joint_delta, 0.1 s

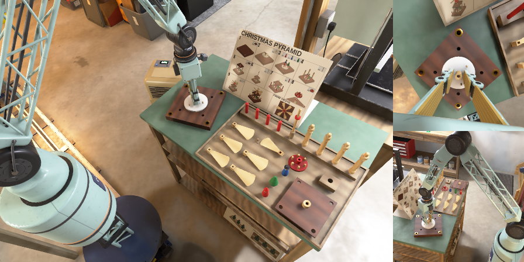R joints 9 39 117 -1 23 25, 702 -105 72, 1 -1 -100, -55 -84 0, 33. Torso joints 173. Base. Camera 194 -720 903, 36 47 -81, 66 -74 -13

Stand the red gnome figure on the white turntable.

R500494500500506500500 B500500500
